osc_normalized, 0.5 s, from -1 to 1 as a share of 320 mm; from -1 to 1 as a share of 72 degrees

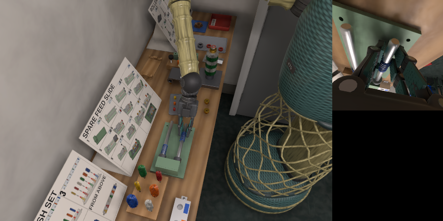R 597 46 44, 18 45 -88, -93 36 -1, 22. Base. Camera 694 617 1021, -2 -58 -82, -99 11 -5

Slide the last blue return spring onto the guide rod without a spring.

[0.080, 0.198, 0.002, 0.000, 0.000, 0.000, 0.98, 0.000, 0.000, 0.000]
